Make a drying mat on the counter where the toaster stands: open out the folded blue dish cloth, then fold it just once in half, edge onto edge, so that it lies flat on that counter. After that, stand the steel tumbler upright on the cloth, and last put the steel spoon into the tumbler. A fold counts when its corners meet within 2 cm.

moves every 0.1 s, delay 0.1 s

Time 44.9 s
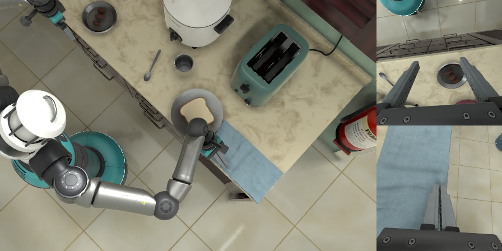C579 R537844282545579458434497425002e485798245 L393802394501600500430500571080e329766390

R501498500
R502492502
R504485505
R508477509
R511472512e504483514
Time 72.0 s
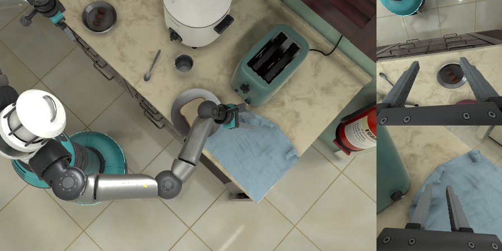C579 R563832322574567501504498400027e487792261 L393802394501600500430500571080e329766390

R506503500500500499497
R513506501500501498500
R520510501500502497500
R524512501500502496500
R525513501500502495500
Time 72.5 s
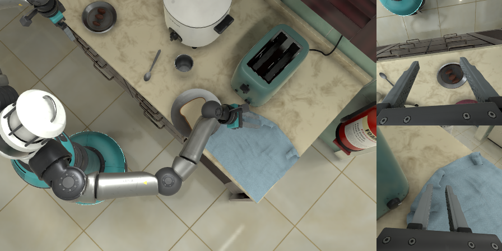C579 R569835322577564500502498400024e487794267 L393802394501600500429500571080e329766390

R524513501500502495500
R521510501500501496500
R516508501500501497500
R508504501
hold
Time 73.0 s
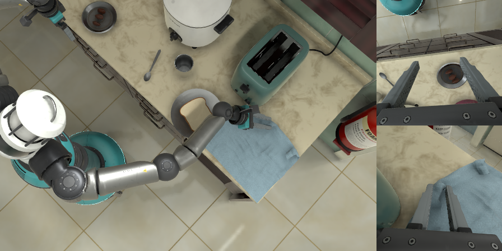C579 R580841323581559498498498400024e484797277 L393802394501600500430500571080e329766390

hold
hold
hold
R501502500
R501504500
R500505500
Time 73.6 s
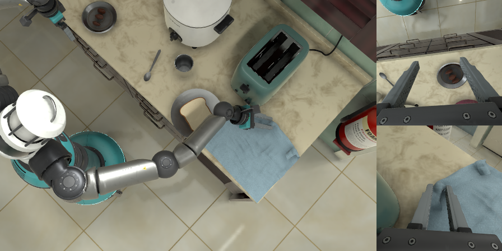C579 R581841323581559498498498400024e484797278 L393802394501600500429500571080e329766390

R500504499
R500505500
R500505500
R500505500
R500504500
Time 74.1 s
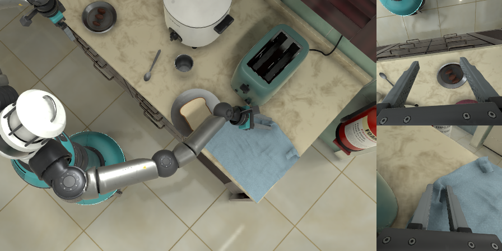C579 R581844323581559498498498400024e484798278 L392802394501600500430500571080e329766390

R500500500
hold
hold
hold
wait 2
R499500500500500500476
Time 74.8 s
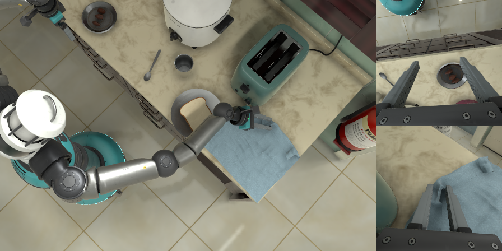C579 R581844323581559498498498400024e484798278 L393802394501600500430500571080e329766390

hold
hold
hold
hold
hold
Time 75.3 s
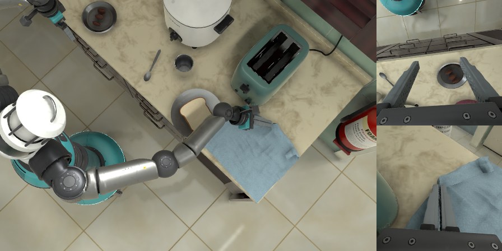C579 R580844323581559498498498400002e484798278 L393802394501600500430500571080e329766390

R501499500
R501496501
R502492502
R503487503
R504484504
R505484505
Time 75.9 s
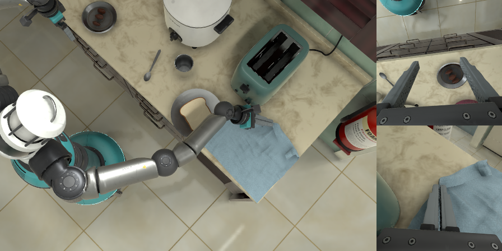C579 R582839324581559498498498400002e484796280 L393802394501600500429500571080e329766390

R505487505
hold
hold
hold
R500500500
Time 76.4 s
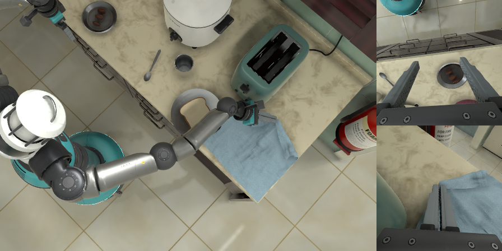C579 R583835325581559498498498400002e483794284 L393802394501600500430500571080e329766390

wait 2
R501500500500498499500
R503501501500494498500
R504503501501491497500
R504504502501488496500
R504505502501486495500
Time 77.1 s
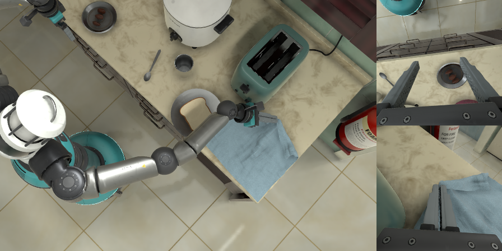C579 R584836326583556506508499400002e485796276 L393802394501600500430500571080e329766390

R505506503502486495500
R506510505502486496500
R507512506501488497500
R506512505500491498500
R504508504500494499524
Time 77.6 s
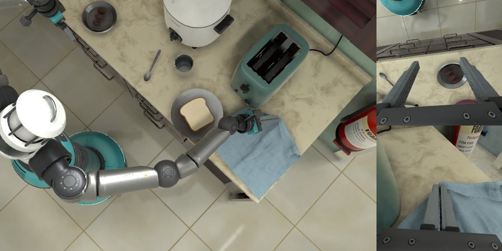C579 R587840327583549525529500404002e485799270 L393802394501600500429500571080e329766390

hold
hold
hold
hold
hold
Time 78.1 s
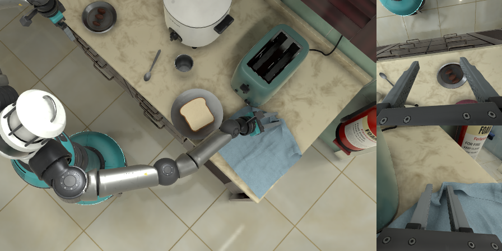C579 R588842328582548530534499406026e485800272 L393802394501600500430500571080e329766390

R499497499
R496490497500500501500
R490484493500501502500
R480484488499504504500
R470487486498507507500
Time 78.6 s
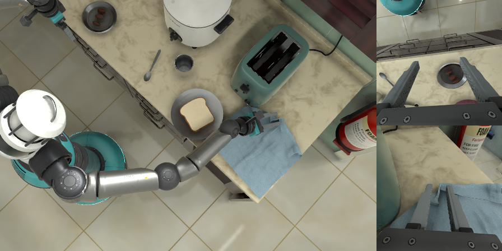C579 R585837326582550529533500406026e486797262 L393802394501600500430500571080e329766390

R463492487497511509500
R462498489497514509500
R467501493498515509500
R474501497498514508500
R480501500498511506500
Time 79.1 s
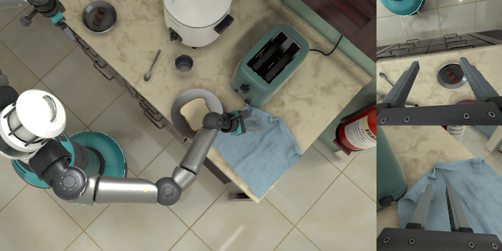C579 R567834321577563509512499401026e487794258 L393802394501600500429500571080e329766390

R487501500498507503500
hold
hold
hold
R500500500
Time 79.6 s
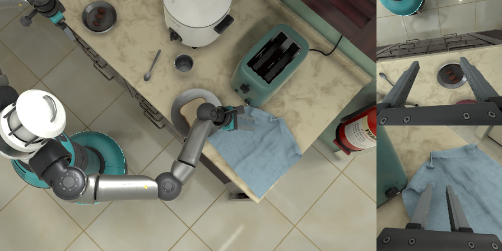C579 R562835321575567501504497400026e487794260 L393802394501600500430500571080e329766390

R502501501500500500497
R506504503500500499500
R512508506500500498500
R517512508501500497500
R518513509501500496500
R515511508
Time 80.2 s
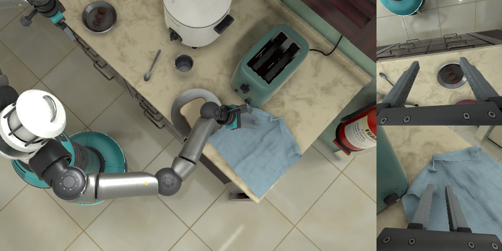C579 R568839323577564501503498400023e486796266 L393802394501600500429500571080e329766390

R511507506500499498500
R505503503
R501501500500500499500
hold
R500500500
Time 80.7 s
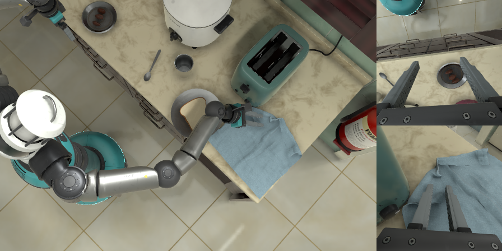C579 R572841325579562502504498400023e486797270 L393802394501600500429500571080e329766390

R500501500
R500502501
R500504500
R500505500
R500505500
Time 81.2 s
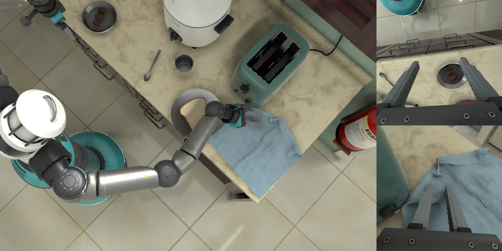C579 R572843325579562502504498400023e486798270 L393802394501600500429500571080e329766390

R500504500
R500504500
R500500500
hold
hold
hold
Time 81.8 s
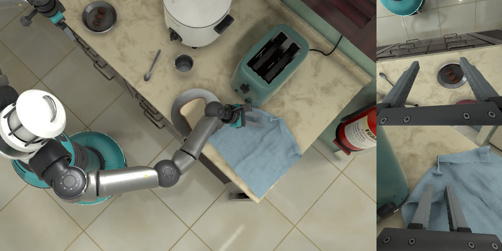C579 R572843326579562502503498400023e485798270 L393802394501600500430500571080e329766390

hold
hold
hold
R500501500500500500477
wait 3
R500500499
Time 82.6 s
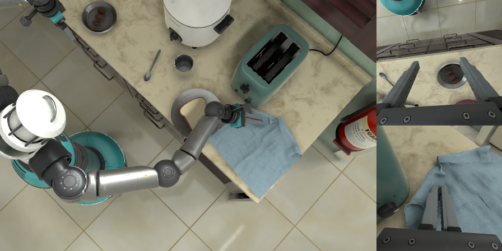C579 R572844326579562502504498400002e485798270 L393802394501600500430500571080e329766390

hold
hold
R499496499
R496490498
R492483496
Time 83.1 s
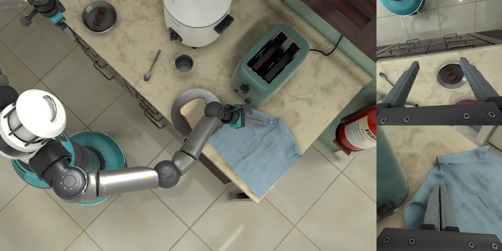C579 R571842325579562501503498400002e486798270 L393802394501600500430500571080e329766390

R488478495
R485478494
R486481494
R491488495
hold
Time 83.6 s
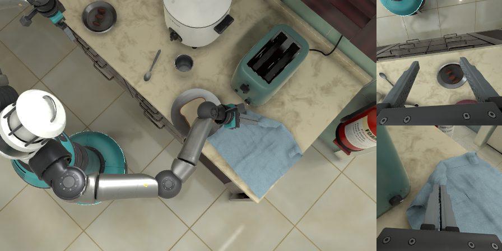C579 R564832322579562502504498400002e487794261 L393802394501600500429500571080e329766390

hold
hold
hold
R496496499500502502500
R490492497501505504500
R482486494502509506500
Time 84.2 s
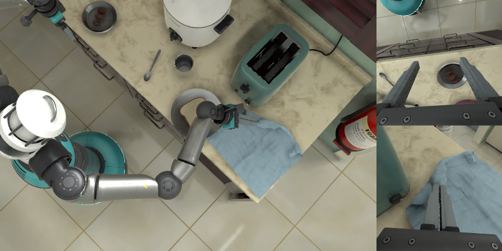C579 R562830321577564499500499400002e487793261 L393802394501600500430500571080e329766390

R476483491502512507500
R470487489502514508500
R467493488502515509500
R466501486502516509500
R466507486502516509500
